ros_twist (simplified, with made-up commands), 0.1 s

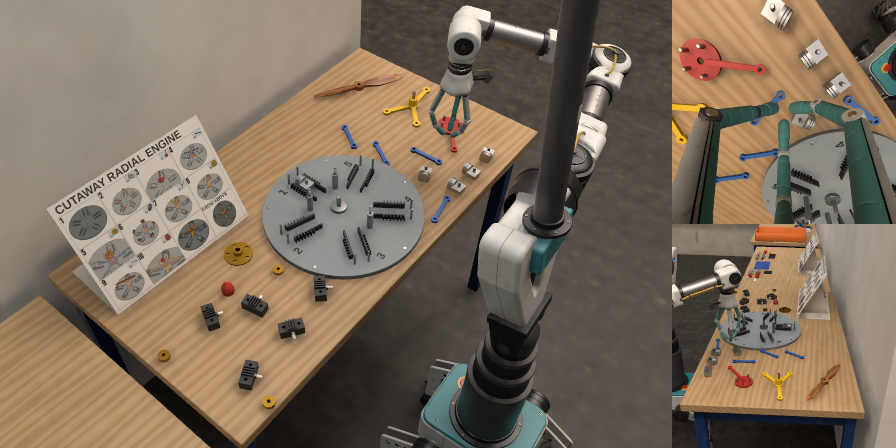R 423 -400 127, 1 0 -100, -24 97 0, 15, tips 0 -14 200, 12 7 200, -12 7 199. Base. Camera -163 893 1346, 39 -52 -76, -80 -59 -1

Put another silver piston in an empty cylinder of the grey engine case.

twist: {linear: {x: -0.160, y: -0.200, z: -0.080}, angular: {x: -0.02, y: 0.01, z: -0.12}}
gripper: {position: 0.016}
thumb: {thumb_x: 0.000, thumb_y: 0.000, thumb_z: 0.000}
index: {index_x: 0.000, index_y: 0.000, index_z: 0.000}
middle: {middle_x: 0.000, middle_y: 0.000, middle_z: 0.000}
cmd_vel: {linear: {x: 0.000, y: 0.000}, angular: {z: 0.00}}
